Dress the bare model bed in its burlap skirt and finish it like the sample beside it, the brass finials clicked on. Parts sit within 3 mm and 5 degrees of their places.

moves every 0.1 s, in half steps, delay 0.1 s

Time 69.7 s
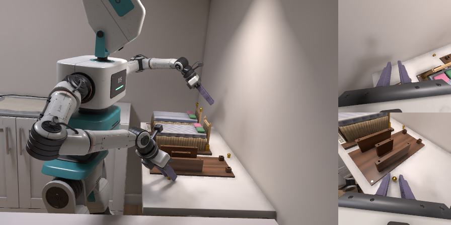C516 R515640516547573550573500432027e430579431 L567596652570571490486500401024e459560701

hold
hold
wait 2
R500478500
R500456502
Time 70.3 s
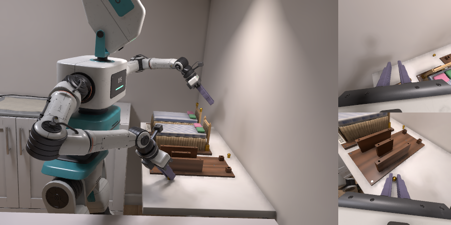C516 R515640516547573550573500432015e430579431 L567596652570571490486500401024e459560701

R508442512
R522438528
R539436551e574514517
R553438573e606516531
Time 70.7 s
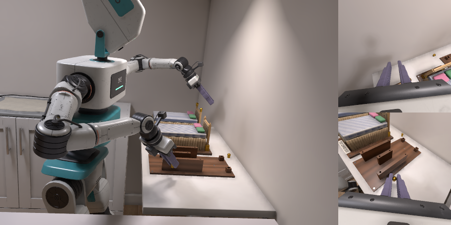C516 R518627520547573550573500431015e434578432 L567596652570571490486500401024e459560701

R559444587
R559450593500498500500
R559456595502492498500
R557458597502484498500
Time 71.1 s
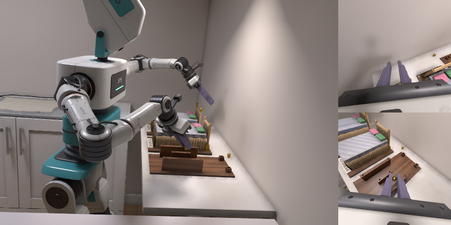C516 R531615540545574550574500433015e459582441 L567596652570571490486500401024e459560701

R555462601500480498500
R553464603500478498500
R553466603502476498500
R553466601502476498500
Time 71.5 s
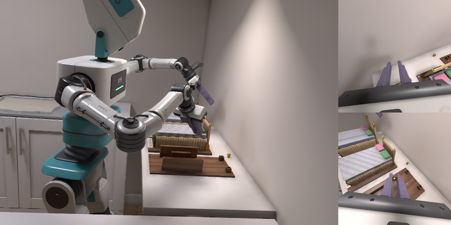C516 R543607562537573557584500445015e480580459 L567596653570571490486501401024e459560701

R553468601502478498500
R551472601500482498500
R545478587500490498500
R537488565
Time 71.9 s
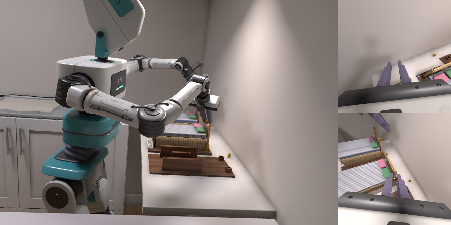C516 R554600584528573562591500459015e493575481 L567596653570571490486501401024e459560701

R524502536
R510514514
R504512502
R502504500502500500500
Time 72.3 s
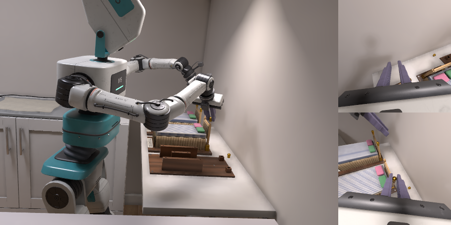C516 R558601591528573562591500459015e497574491 L567596652570571490486500401024e459560701

hold
hold
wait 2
R500504498
R500508498
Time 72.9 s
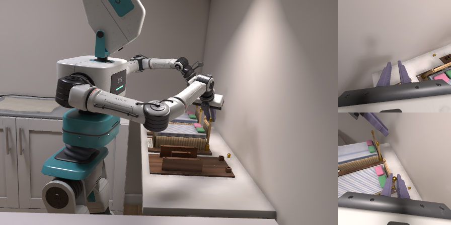C516 R559601591528573563591500459015e496574491 L567596652570571490486500401024e459560701

R500510500
R498512500
R498512500
R500510500
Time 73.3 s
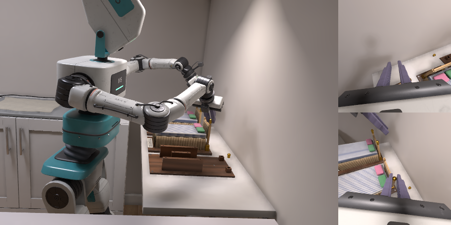C516 R558603591528573563591500459015e496575491 L567596652570571490486500401024e459560701

R502506500
hold
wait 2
R500510500
R500516500
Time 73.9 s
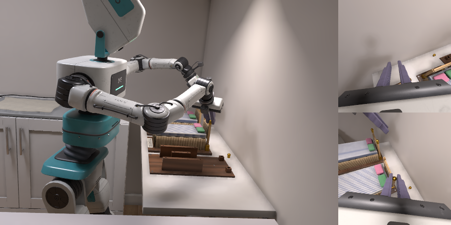C516 R558604591528572563591500459015e496576491 L567596652570571490486500401024e459560701

R500522500
R500528500
R500530500
R500532500
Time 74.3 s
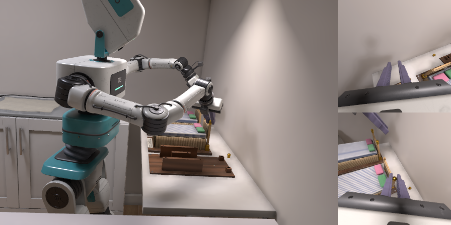C516 R558605591529571564591499459015e496577490 L567596652570570490486500401024e459560701

hold
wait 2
R500524498
R500516498
R500508498
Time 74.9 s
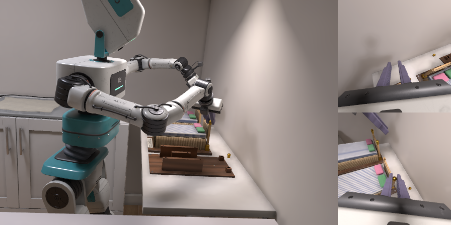C516 R559605591529571564591499459015e496577490 L567596652570570490486500401024e459560701

R500500498
R500496500
R500492500
hold
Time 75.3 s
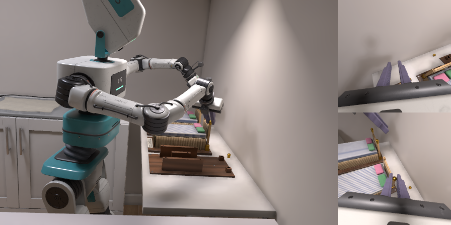C516 R559605591528573563591500459015e496576491 L567597653570571490486500401024e459560701

hold
R500498500 L500500500
hold
hold
R500504500
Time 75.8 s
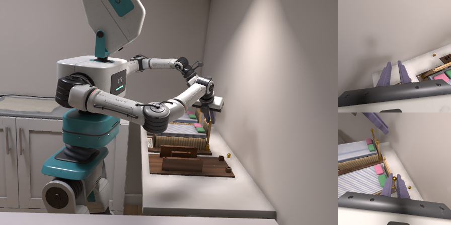C516 R559604591528573563591500459015e496575491 L567596652570571490486500401024e459560701

R500506500
R500506500
R500504500500500500513
hold
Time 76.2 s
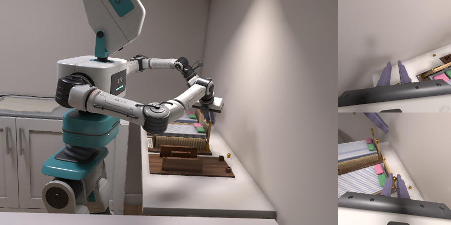C516 R559605591528573563591500459015e496576491 L567596652570571490486500401024e459560701

hold
hold
hold
hold
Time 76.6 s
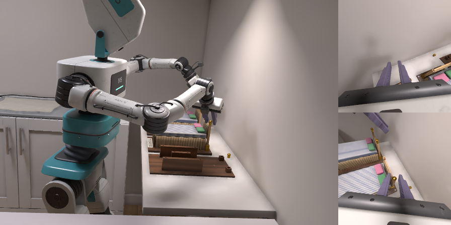C516 R559605591528573563591500459028e496576491 L567596652570571490486500401024e459560701

hold
hold
hold
hold
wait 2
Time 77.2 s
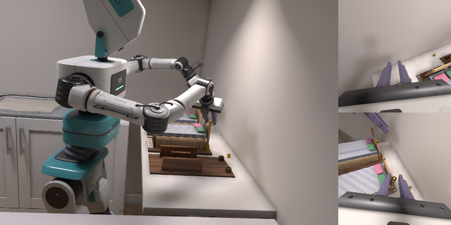C516 R559605591528573563591500459028e496576491 L567596652570571490486500401024e459560701

hold
R496480490
R492462482500500500504
R498462476
R512480472
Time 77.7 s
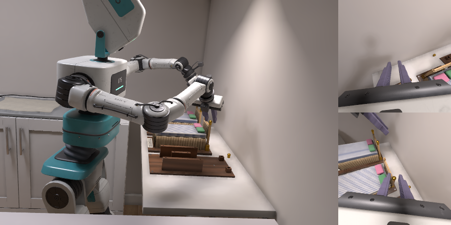C516 R558601589528573563591500459028e496574489 L567596653570571490486500401024e459560701

R536512466500502502500
R555544461500504502500
R567574461500506500500
R572596467498506500500
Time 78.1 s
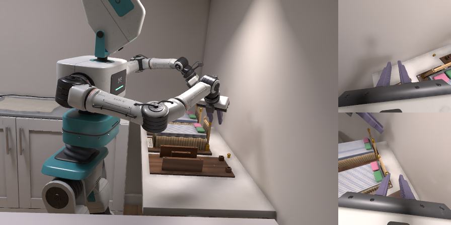C516 R565602582528573562591501458032e496575488 L567596653570571490486500401024e459560701

R564608481498506500500
R550608495500506498500
R532588506500506498500
R518560512
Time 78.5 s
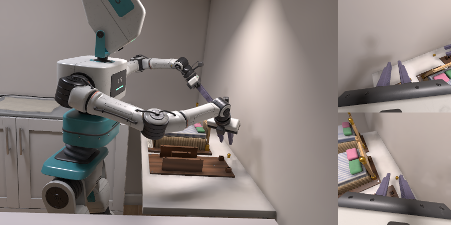C516 R578625577531573561589501454032e495583494 L567596653570571490486500401024e459560701

R508530510
hold
hold
R500500500
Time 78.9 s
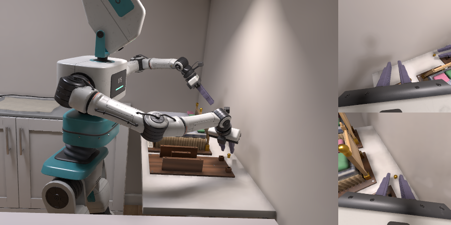C516 R581633579532573560588500453032e495586499 L567596652570571490486500401024e459560701

hold
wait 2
R508506506
R516514510
R514520512
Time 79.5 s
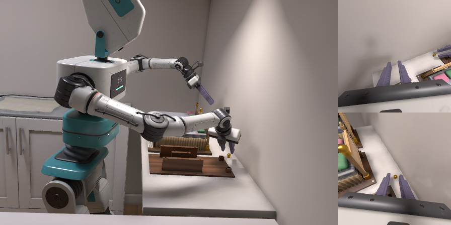C516 R581634579532573560588500453032e495586500 L567596652570571490486500401024e459560701

R510524512
R506526510
R506524510
hold
